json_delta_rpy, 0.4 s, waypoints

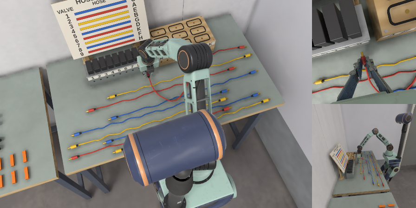R 592 36 55, 19 0 -98, -1 -100 0, 14. Base. Camera -208 216 1295, 44 -12 -89, -32 -95 -3

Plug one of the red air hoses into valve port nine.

{"arm": {"position": {"x": 21.8, "y": -3.7, "z": 0.2}, "rotation": {"roll": 0.0, "pitch": 0.0, "yaw": -0.1}, "grip": 0.01}, "base": {"forward": -0.6, "left": 0.2, "turn_left": 0.0}}
